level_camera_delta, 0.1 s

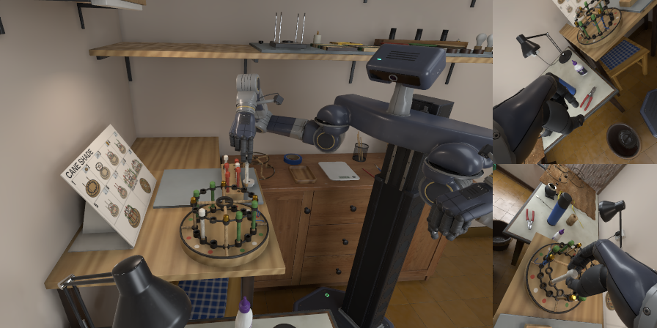R 14 388 841, 0 100 1, -10 1 -99, 11, tips 15 34 124, 23 60 125, 6 60 125, -10 43 56, -22 42 51. L 447 408 504, 0 100 0, 100 0 -6, 7, tips 15 -31 125, 15 -62 125, 6 -44 74, -10 -41 66, -21 -39 59. Base. Camera 639, 1 44 90, 100 -3 0

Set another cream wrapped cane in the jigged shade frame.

R502490448500488500489t501512496i499494498m500494497r500500500l501500500 L500500500500500500499t500500500i499500500m500500500r500500500l500500500
